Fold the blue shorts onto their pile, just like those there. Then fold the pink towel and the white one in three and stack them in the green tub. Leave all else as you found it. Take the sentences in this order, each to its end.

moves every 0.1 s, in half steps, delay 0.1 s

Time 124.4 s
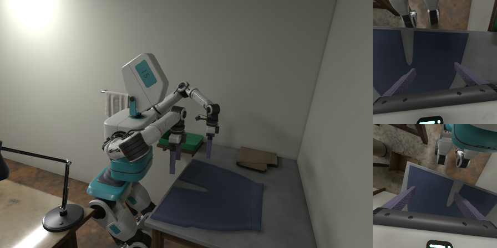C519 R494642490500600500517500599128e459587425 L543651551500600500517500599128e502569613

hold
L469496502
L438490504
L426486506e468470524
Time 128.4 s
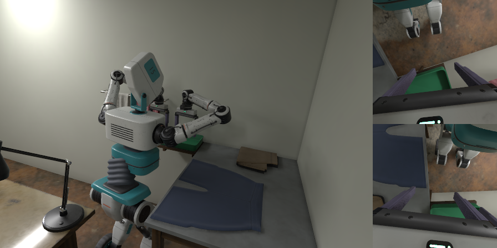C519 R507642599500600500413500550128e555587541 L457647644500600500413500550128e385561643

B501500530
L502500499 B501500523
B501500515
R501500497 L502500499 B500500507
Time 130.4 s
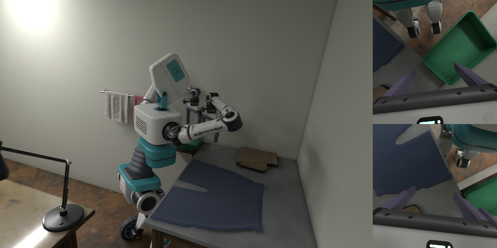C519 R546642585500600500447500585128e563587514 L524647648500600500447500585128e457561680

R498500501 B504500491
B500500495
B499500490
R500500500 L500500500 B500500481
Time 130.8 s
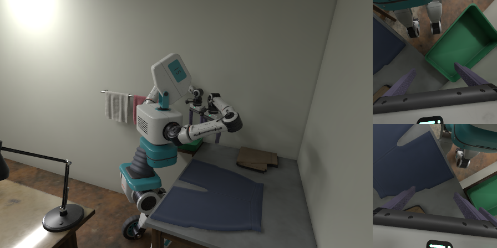C519 R548642583500600500450500587128e562587510 L527647646500600500450500587128e463561682

R500500500 B500500472
B500500465
B500500458
B501500451
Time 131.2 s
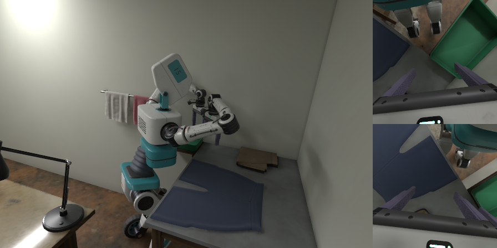C519 R547642574500600500458500591128e556587502 L533647640500600500458500591128e471561681

R501500497 L501500497 B501500444
B500500439
B500500434
B500500429
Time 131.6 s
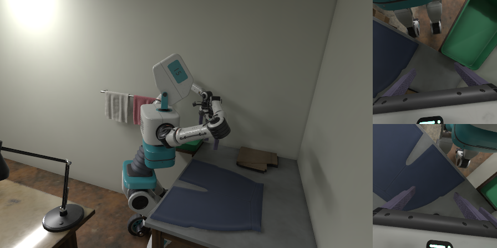C519 R545642558500600500475500597128e541587486 L542647625500600500475500597128e488561676

B500500425
B500500423
B500500420
B500500418
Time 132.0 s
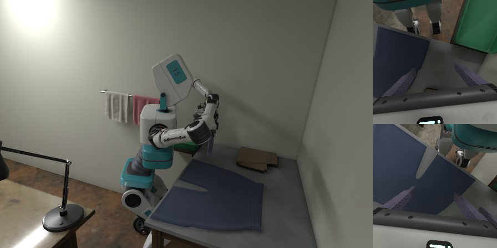C519 R537642538500600500498500600128e518587469 L550647604500600500498500600128e508561667

B500500418
B500500418
B500500419
B500500420
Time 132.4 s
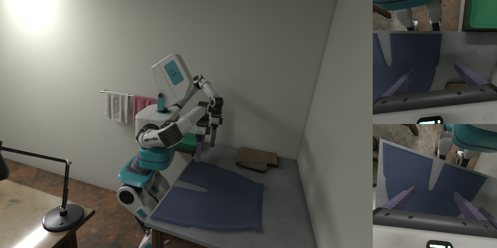C519 R524642519500600500523500597128e488587457 L552647579500600500523500597128e528561651

B500500423
B500500426
B500500430
B500500434
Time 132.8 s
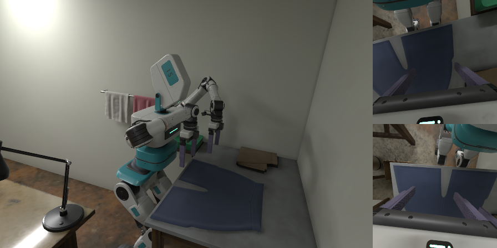C519 R508642504500600500545500589128e458587453 L549647557500600500545500589128e542561631

B500500440
B500500446
B500500452
B500500459
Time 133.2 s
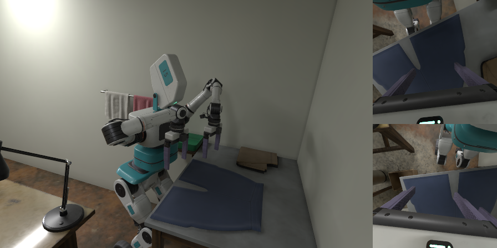C519 R493642496500600500560500580128e434587454 L543647540500600500560500580128e550561614

B500500466
B500500473
R503500501 B500500481
L503500501 B500500490
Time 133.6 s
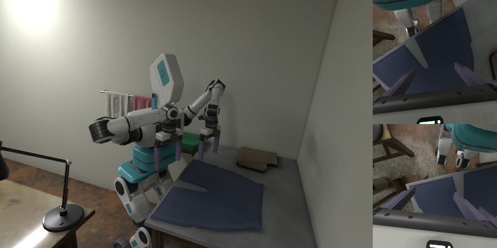C519 R485642493500600500567500574128e420587457 L539647532500600500567500574128e553561604

hold
L501500502
hold
hold
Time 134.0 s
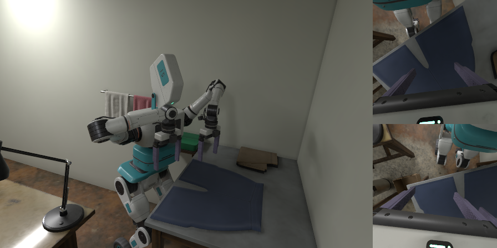C519 R484642493500600500568500573128e419587458 L539647531500600500568500573128e554561602

R518512528504512501495 L527506499499496498495
R537522553511524502489 L553510501497492497489
R547526562514528504500 L566512501496490495500e529522516
R545524563514528504484 L564512501498490494484e530526513
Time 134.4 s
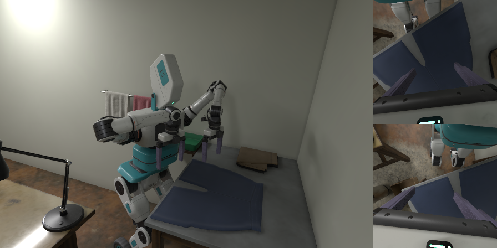C519 R489645500499600505576497565128e424586458 L546649531502600499565500576123e555562604

R543526564513528502500 L561512500498492494500
R545526563513528502495e550492510 L563512499496492495494e523520511
R545524563513526502500e549494513 L563512499496492493500e527524512
R545524563513526502494e549498513 L563512499496490493495e530532513
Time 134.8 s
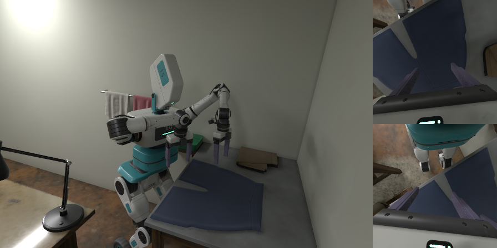C519 R499650514498599515588494547107e437585460 L560651532505600497560499580106e561567607

R545524563515528501500e548504511 L563512499496490495500e525528511
R544524561515528501495e547504514 L563512499498490494494e522526509
R544526561513528502500 L561510500498492494500
R547526562513528502494 L561512500496492495495e518524509
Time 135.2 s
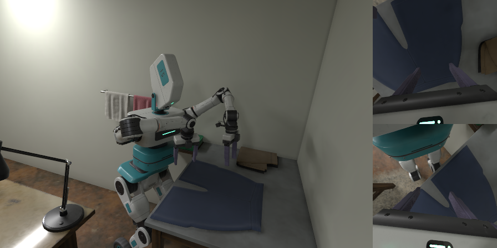C519 R508656528500597525596493527096e448585464 L574654532510599495554499584095e567573609

R547524562513526502500 L563512499496490493500e515522507
R545524563513526502495 L561512500497490492495e514520504
R535524566513524500500 L552520499498492494500e516524503
R527526571511520501495 L544528500496494495495e518530502
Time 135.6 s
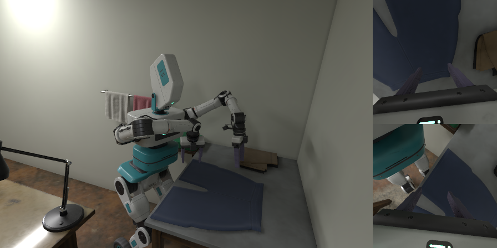C519 R518661542504594534600494506085e459586468 L587657532514599494548498588085e570578610

R523526574509516501500 L542532498496494495500e515528501
R523526574509516501495 L540532499497492497495
R523526574508518499500 L540534499497492497500
R523526574508518499495 L540534499498494494495
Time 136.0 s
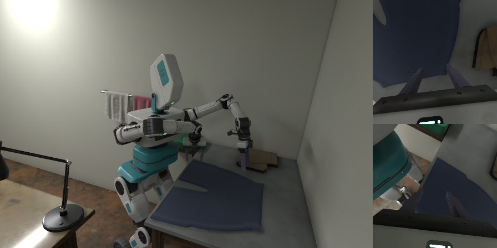C519 R523667558507592539600495492075e469587475 L596664532517598493543499590075e574584610

R523526574509518501500 L540532499498494494500e511524496
R523526574509518501495 L540532499496492495495
R523526574509516501500 L542532498497492497500
R525526574509516501495 L542532498497494497495
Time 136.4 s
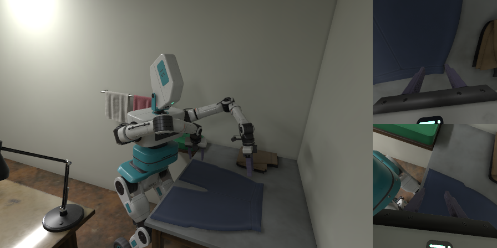C519 R528673575512589543598497479065e479587486 L605671532521597492538500592065e576589610

R525526572509518501500e536496562 L540532499498494494500e509526495
R521524569508516499500 L536530500498492494500
R512514542506510500500 L523518499
R505504513 L508506499
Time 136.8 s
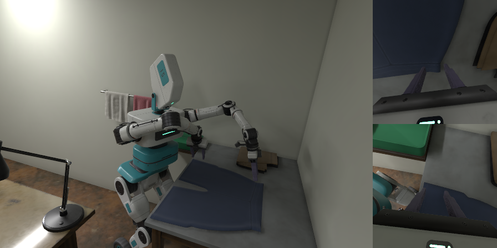C519 R532678590516587547595500467060e487587499 L613678532524597492533500594060e578594608

hold
hold
hold
R500500500e503518490
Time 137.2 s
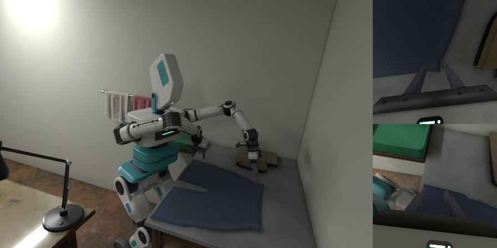C519 R532678591516586548594501467060e487587500 L614678532524597492533500594060e578595608

Re507540477
Re509554471
Re509562471
Re509568476
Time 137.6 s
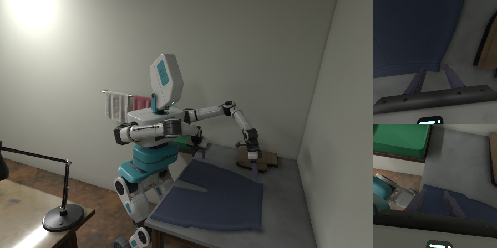C519 R532678591516586548594501467060e489594496 L613678532524597492533500594060e578595608

R500500500e508572480
Re504572482
Re502574489
R501504504e503566497 L501504497e499502498
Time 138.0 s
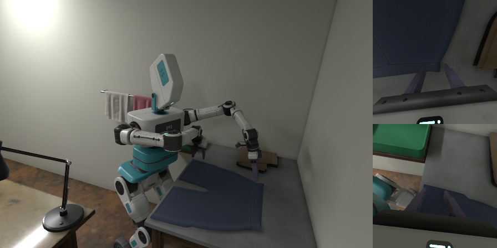C519 R532678591516586548594501467060e490610491 L613678532524597492533500594060e578595608

R505514509e506540506 L502514493
R507522514e509518514 L503526490
R508528516e510514516 L505534490
R508528516e510514518 L507530489e501510489
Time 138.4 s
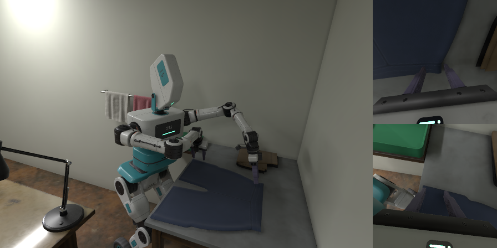C519 R534682593516586548594501467060e491619492 L614682530524597492533500594060e578596606

R508526516e508514518 L507530489e501512485
R507522514499500498500e508510516 L505524490
L502514495
hold
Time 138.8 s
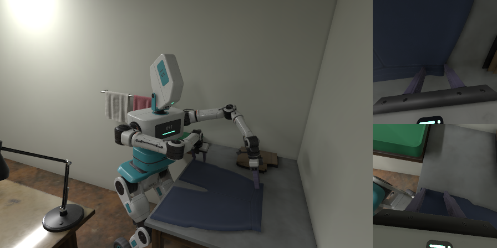C519 R535687596517587547594500467060e493622496 L615688528524597492534500594060e579599602

L500500500
R500500500
L500502500
R501502502 L500504500
L502506499
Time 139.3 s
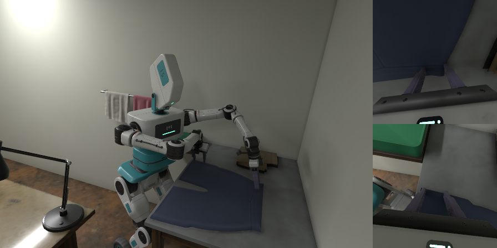C519 R535687596517587547594500467060e493622496 L615688528524597492533500594060e579600602

R500502500 L502506499
R500502500 L502506499
R501504502 L502506499
L502506499
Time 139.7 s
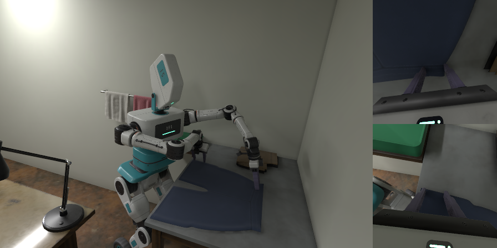C519 R535688596517587547594500467060e493623496 L615689528524597491534500594060e579600602

hold
R500502500
hold
R501504502500500500492 L503508501500500500492
hold
L501506502
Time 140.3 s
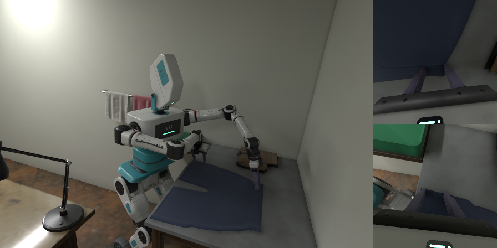C519 R535688597517587547594500467060e493623496 L616689528524597491534500594060e579600602

hold
R503504501500500500493 L503508501502500499492
hold
hold
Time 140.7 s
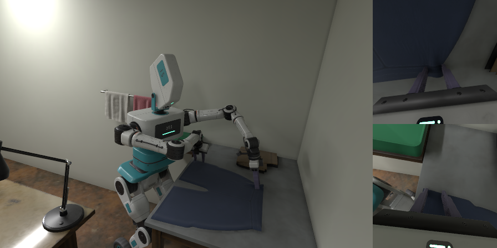C519 R535688597517586547594500467045e494623497 L616689528524597491534500594045e579601602

hold
R500506500500500500492 L501508504500498500492
hold
hold
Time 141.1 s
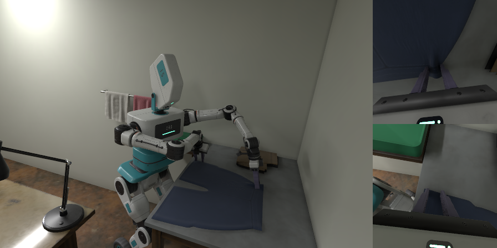C519 R535688597517586548594500467037e494623497 L616689528524597491533501594037e579601602

hold
R502506499498500501492 L501508504502500499492
hold
hold
hold
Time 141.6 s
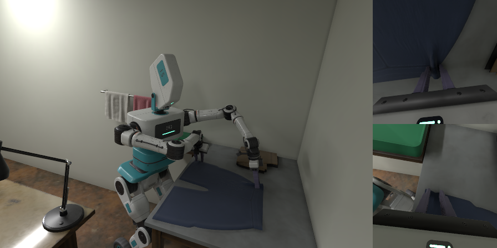C519 R535688597517587547594500467030e494623497 L616689528525596491533501594030e579600602

R502506499500500500492 L503508503503500501493
hold
hold
hold
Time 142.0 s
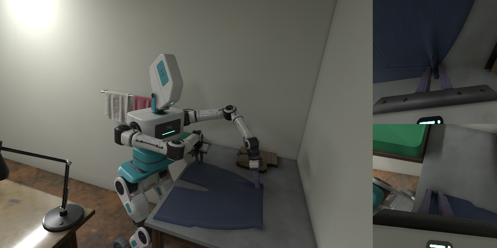C519 R535688597517586548594500467022e494623497 L616689528524597491533500594023e579601602

R502506499498500501492 L501508502502500499492
hold
hold
L501508504500500500500
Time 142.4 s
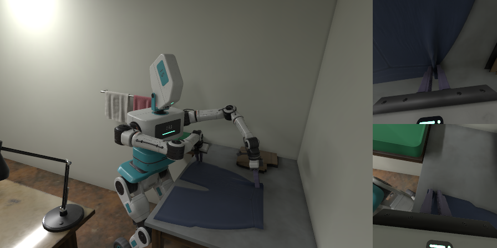C519 R535688597516587547594500467015e494623497 L616689528524597491533500594016e579601602

R502506499500500500494 L501508504500500500493
hold
hold
R501506497500500500497 L503510503
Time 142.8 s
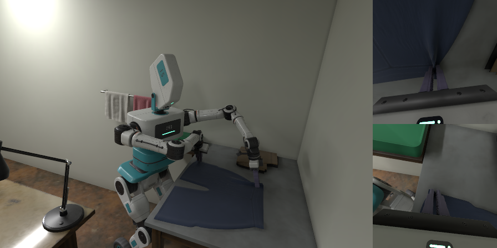C519 R535688597516586548594500467009e494623497 L616689528524597491534501594010e579600602

L503508503502500499495
L501508504502500499495
R500506500498500501500 L501508504502500499495
L503508503500500500495
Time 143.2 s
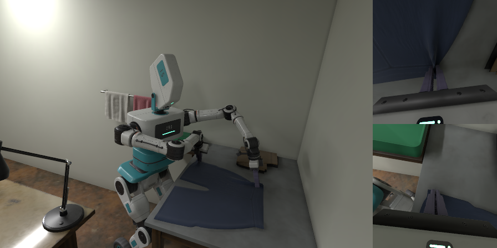C519 R535688597517586548594500467003e494624497 L616689528525596491534500594009e579600602

L503510503501500502495
hold
L501508504
hold
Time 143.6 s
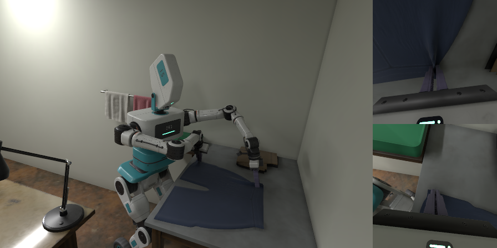C519 R535688597517586547594500467003e494623497 L616689528524597491534501594009e579601602

hold
hold
R499506498
hold
L503510503
hold
L501508504
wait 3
L503510503
hold
L501508504
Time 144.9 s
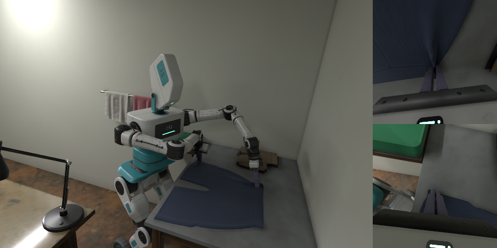C519 R535688597517586547594500467003e494623497 L616689528524597491534501594009e579601602

hold
hold
hold
L503510503
hold
L501508504
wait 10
L503510503
hold
L501508504
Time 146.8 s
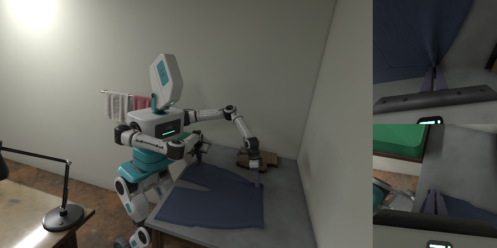C519 R535688597517586547594500467003e494623497 L616689528524597491534501594009e579601602

R500508500
R500506500
hold
hold
R499506498
hold
L503510503
hold
L501508504
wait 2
L503510503
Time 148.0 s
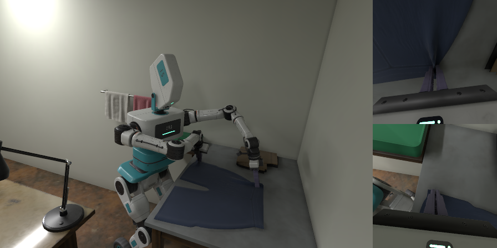C519 R535688597517586547594500467003e494623497 L616689528524597491534501594009e579601602

hold
R500508500
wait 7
R498488494502500499500 L500498500
R496470489504500499500 L499486498502498499500
R495458487506500500500 L501476496
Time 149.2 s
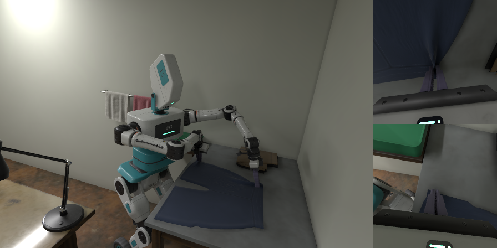C519 R535687597517586548594500467003e493623496 L616689528524597491534501594009e579601602

R494456487506500500500 L500472494501500497500
R494458487506500498500 L498472494
R496460489 L498474494
R498476494502500499500 L499484496
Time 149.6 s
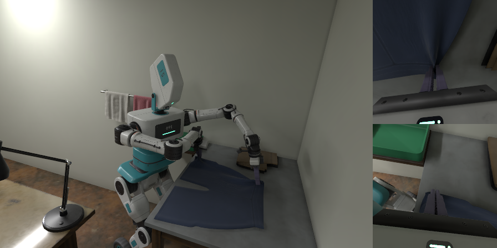C519 R534678594518584551594500466003e491620491 L615683527525597492533499594008e578598601

hold
R498500501
hold
R500500500
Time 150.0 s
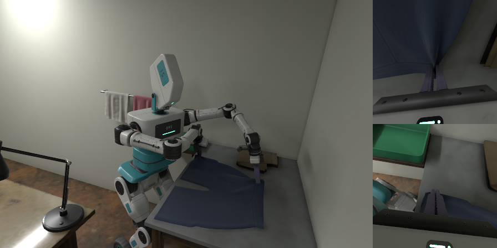C519 R534675593519583552594500466003e490619490 L615681526525597492533499594008e578597601

hold
hold
hold
hold
R503472497509500497500 L501496497497500497500
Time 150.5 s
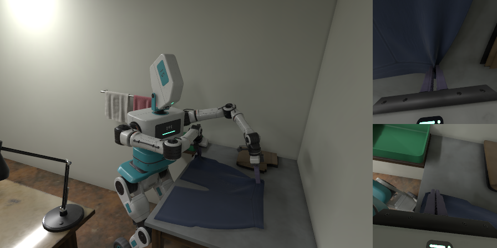C519 R534675593519583552594500466003e490619490 L615681526525597492533499594008e578597601

R505446490519500494500 L501490496494500494500
R500440481519500494500 L497482492496500493500
R493444475515500495500 L496478489496500495500
R492446469515500495500 L495474485
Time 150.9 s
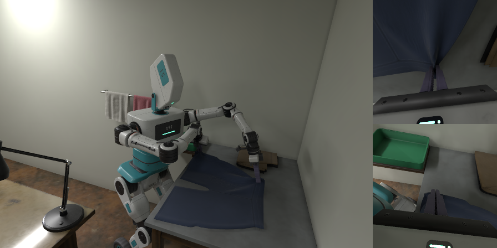C519 R534665590522576561594500466003e486620483 L615679525529595489533501594008e578596603

R491448467515500495500 L495474485497500499500
R490450463513500495500 L494476483499500496500
R489450462513498495500 L494476481499500496500
R488452458514498497500 L493476479497500497500
